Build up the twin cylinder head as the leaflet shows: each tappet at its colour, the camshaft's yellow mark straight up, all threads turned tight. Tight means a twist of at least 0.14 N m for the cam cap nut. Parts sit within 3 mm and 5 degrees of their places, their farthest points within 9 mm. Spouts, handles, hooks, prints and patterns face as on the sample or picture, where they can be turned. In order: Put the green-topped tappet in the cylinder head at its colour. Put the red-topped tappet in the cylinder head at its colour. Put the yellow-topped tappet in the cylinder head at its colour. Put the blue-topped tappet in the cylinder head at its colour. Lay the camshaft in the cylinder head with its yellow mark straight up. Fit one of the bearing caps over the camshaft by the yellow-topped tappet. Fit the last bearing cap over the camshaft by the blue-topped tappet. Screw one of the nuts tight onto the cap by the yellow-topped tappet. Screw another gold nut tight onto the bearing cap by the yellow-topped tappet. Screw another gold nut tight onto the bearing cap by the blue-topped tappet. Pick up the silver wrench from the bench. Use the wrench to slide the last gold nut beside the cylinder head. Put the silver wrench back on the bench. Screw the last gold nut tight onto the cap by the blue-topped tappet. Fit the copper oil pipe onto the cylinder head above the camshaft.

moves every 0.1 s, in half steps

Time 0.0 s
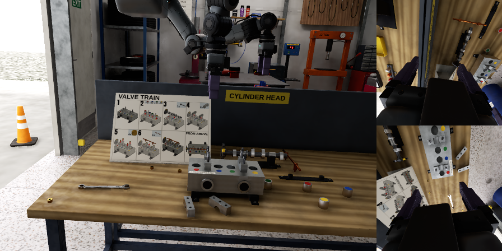C517 R522543478500600500497500400094e488419440 L585533573500600500497500400094e511504617

hold
R500494500 L500494500
R500480500e500482500 L500482500e500482500
R500468500e502466501 L500468500e498466499
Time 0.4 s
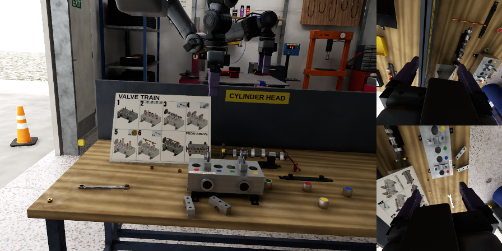C517 R522541478500600500497500400094e487417440 L585531573500600500497500400094e511503617

R502466501e504464501 L501466498e498462499
R500476500e502474501 L500478500e500474500
L499490502
hold
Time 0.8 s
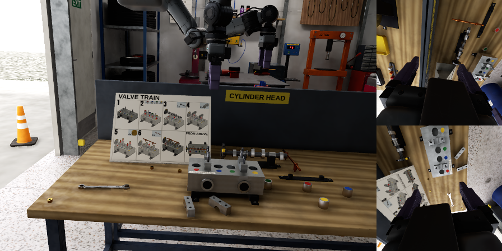C517 R522536478500600500497500400094e488412440 L585525573500600500497500400094e511497617

hold
hold
hold
B501500498
B503501493
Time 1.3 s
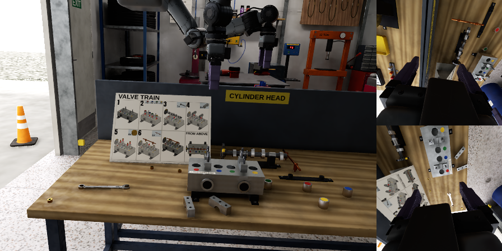C517 R522536478500600500497500400094e488412440 L585525573500600500497500400094e511497617

B507502486
B510502479
B513503472
B515504466
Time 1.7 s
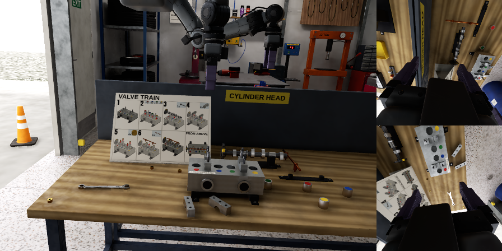C517 R519536474500600500489500401094e483412439 L589525563500600500489500401094e517497614

L500500500 B518504460
B521504455
B524505449
B527506444
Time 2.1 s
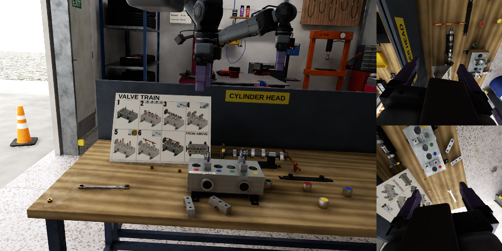C517 R512536467500600500475500403094e473412437 L595525545500600500475500403094e531497606

B529506439
B530506435
B532506431
B534506428
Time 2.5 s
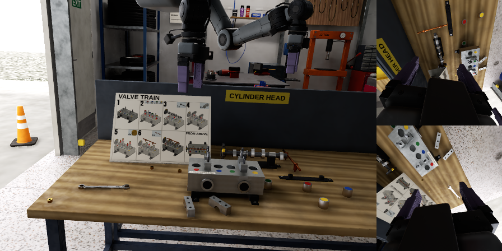C517 R502536458500600500455500410094e457412437 L599526518500600500455500410094e548497591

B535506425
B536506422
B537507420
B538507419
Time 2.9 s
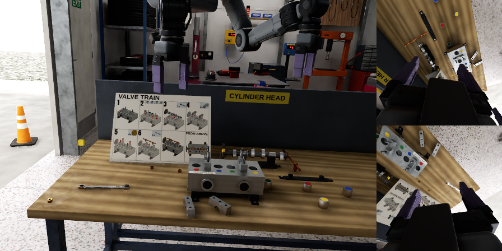C517 R488536451500600500435500424094e439412442 L596525486500600500435500424094e564497570

B539507418
B539507417
B539507417
B538507418
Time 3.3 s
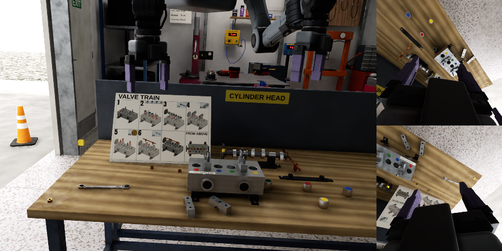C517 R471536448500600500418500443094e422412451 L585525453500600500418500443094e576497543

B537507420
B537506422
B536506424
B534506426
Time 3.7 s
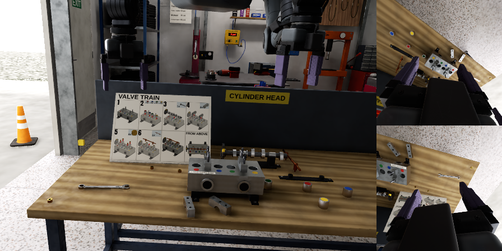C517 R455536448500600500407500464094e408412463 L567525426500600500407500464094e579497515

B532506430
B531506434
B529506439
B526506443
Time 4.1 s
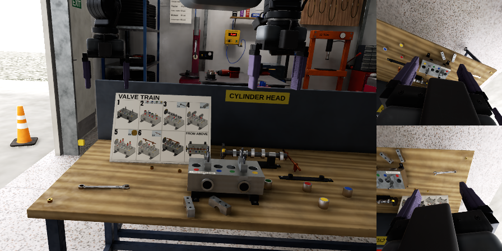C517 R443536452500600500401500484094e399412476 L548525408500600500401500484094e577497492

B524505448
B522504453
B519504459
B516504465
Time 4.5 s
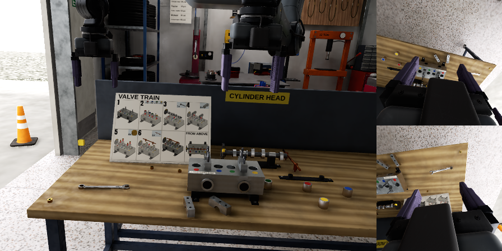C517 R434536456500600500400500498094e395412487 L532525398500600500400500498094e573497476

B513503471
B510502478
B507502484
B505501491
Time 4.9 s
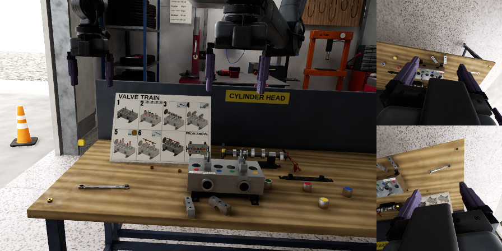C517 R431536458500600500400500504094e393412492 L525525394500600500400500504094e570497468

hold
hold
hold
hold
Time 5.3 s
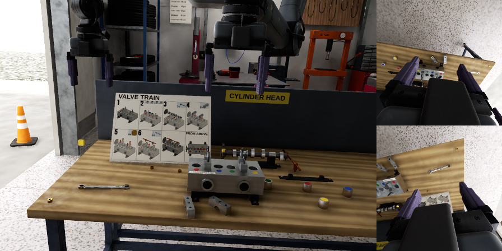C517 R431536458500600500400500504094e393412492 L525525394500600500400500504094e570497467

hold
E503500
E520500
E548499
E581498
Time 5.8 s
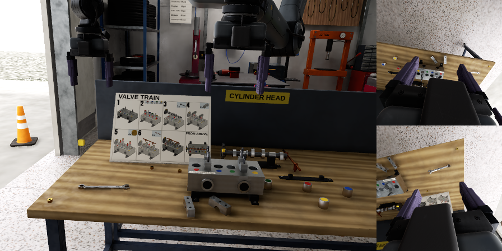C517 R431536458500600500400500504094e393412492 L525525394500600500400500504094e570497467

E610497
E633497
E645497
E646497
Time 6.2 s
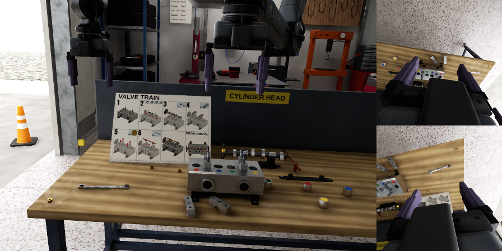C517 R431536458500600500400500504094e393412492 L525525394500600500400500504094e570497467

E634497
E613497
E582498
E548499
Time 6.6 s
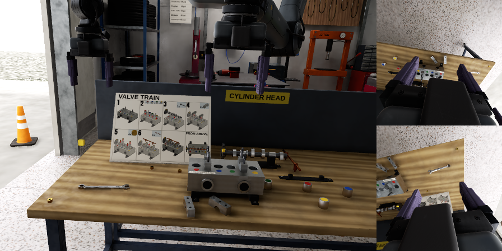C517 R431536458500600500400500504094e393412492 L525525394500600500400500504094e570497467

hold
hold
hold
hold
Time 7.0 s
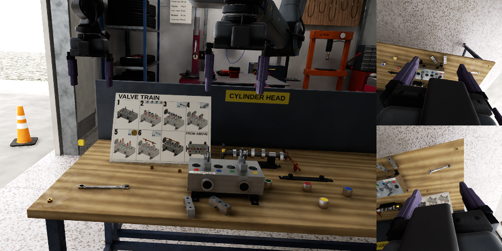C517 R431536458500600500400500504094e393412492 L525525394500600500400500504094e570497467

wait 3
L504500496498502498500
L510500490492504494500
L515500479482508491500
L521500471473514487500
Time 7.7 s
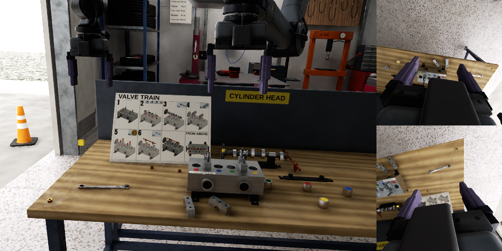C517 R431536458500600500400500504094e393412492 L526525391504600493400504507094e573498467

L525498467467520483500
L525500467463526481500e556512498
L519504473461534480500e566512501
L511510486463542479500e578508499
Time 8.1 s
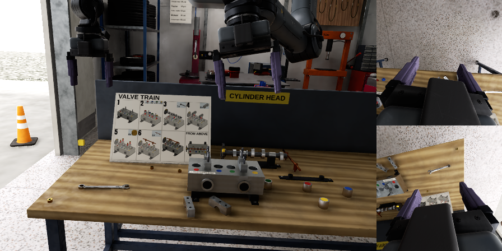C517 R431536458500600500400500504094e393412492 L531526384513592464405523523094e586500466

L504522504465548479500e586504500
L499538528471554481500e592500504
L498558556481560483500e596496510
L506578586493564482500e599490514
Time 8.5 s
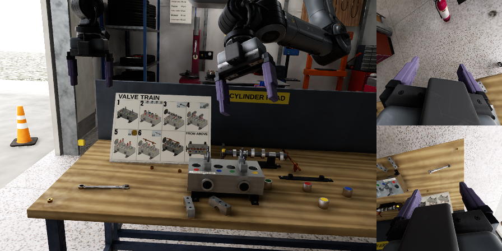C517 R431536458500600500400500504094e393412492 L532534390506580441426544551094e606500466

L519596615505564484500e599486518
L538606641517560485500e595480522
L559610662527556483500e591476526
L579604677535550483500e583474529
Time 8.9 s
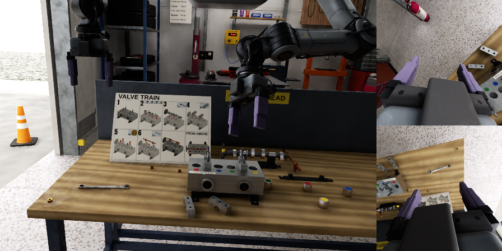C517 R431536458500600500400500504094e393412492 L540556420491586450464544582094e628495470

L595590680541542482500e577474527
L605572676543536482500e567472527
L605550662541528484500e557472526
L596532640537520484500e547474520
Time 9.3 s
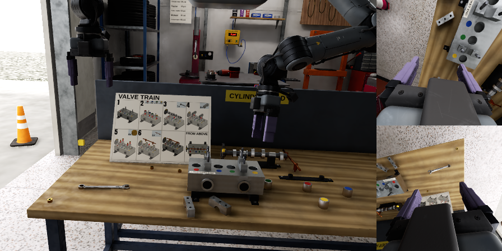C517 R431536458500600500400500504094e393412492 L562572459493598481494518598094e644488476

L581518613531516487500e535478515
L559510582524510491500e524484511
L538504548514504493500e514492505
L515500519506502496500
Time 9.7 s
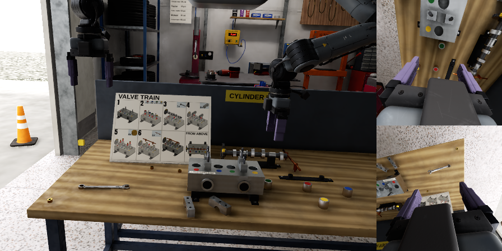C517 R431536458500600500400500504094e393412492 L576575478499600499503501600094e650484479

L502500504
hold
hold
L500512498500500500460
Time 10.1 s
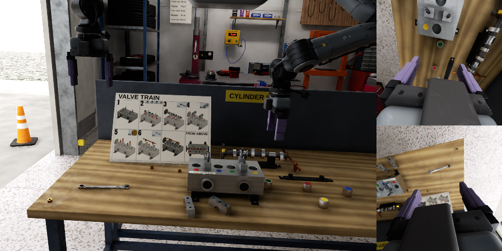C517 R431536458500600500400500504094e393412492 L577575479500600500503500600094e650484479

L498526498500500500460
L498550502500500502460
L498576502
L498594502500500500467
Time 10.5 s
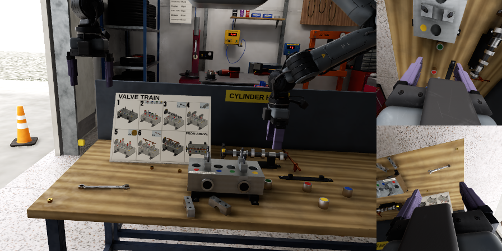C517 R431536458500600500400500504094e393412492 L576586479500600500503500600070e648487481

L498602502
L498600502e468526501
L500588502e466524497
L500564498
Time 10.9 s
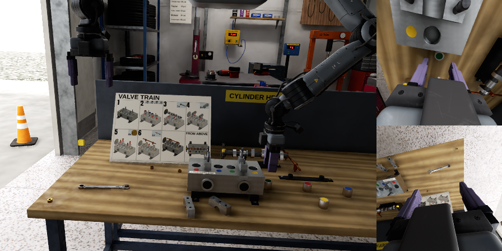C517 R431536458500600500400500504094e393412492 L576608480500600500503500600051e641493482

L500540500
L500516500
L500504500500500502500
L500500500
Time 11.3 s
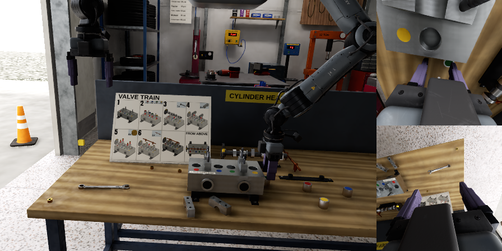C517 R431536458500600500400500504094e393412492 L576613480500600500503500600051e639495482

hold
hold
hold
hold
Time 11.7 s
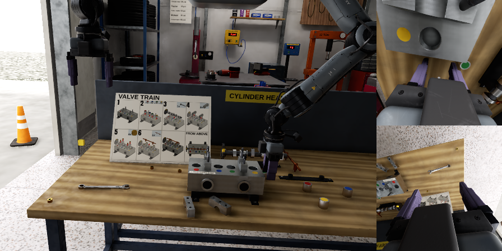C517 R431536458500600500400500504094e393412492 L576613480499600500503500600051e639495482

L500492506
L501484518
L502482542
L503484562
